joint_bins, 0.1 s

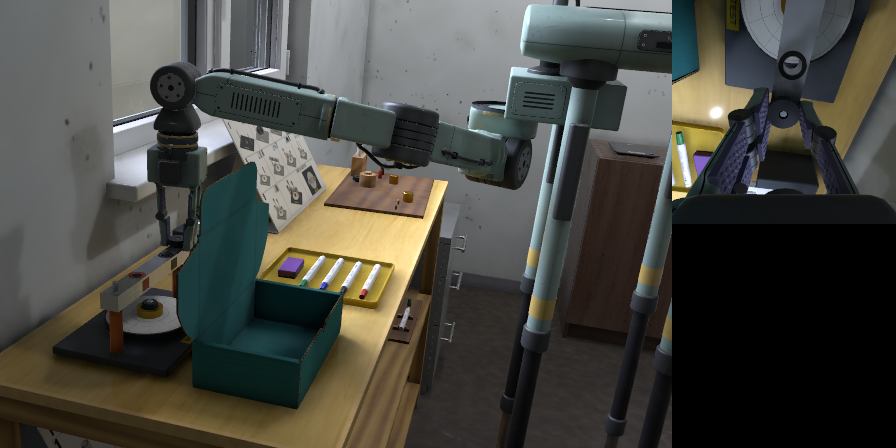R joints -71 104 90 59 -102 -97 -89, 719 418 128, 0 0 -100, 99 17 0, 28. Torso joints 616. Base. Camera 232 1385 521, 21 -92 -32, -97 -25 7

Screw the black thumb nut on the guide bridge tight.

129 128 129 127 128 128 168 38 128 128 128 128
